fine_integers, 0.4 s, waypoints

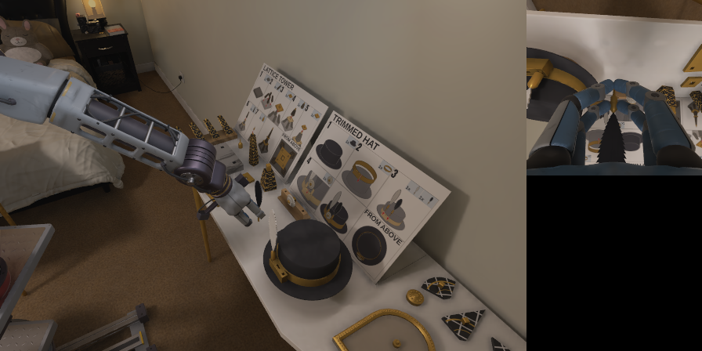R 998 108 140, 43 21 -87, -48 88 -2, 0, tips 18 -7 146, 18 6 146, -18 11 147, -18 -13 147. Base. Camera 989 -468 764, 5 76 -65, 100 -8 -1
99787,10785,13969,-6553,25607,1408,0,1842,-701,14570,1842,624,14597,-1842,1061,14663,-1842,-1329,14652,0,0,0

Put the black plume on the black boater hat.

99797,-3092,15505,-6541,25683,1270,0,1842,-512,14483,1842,317,14487,-1842,443,14382,-1842,-814,14461,13,1,0
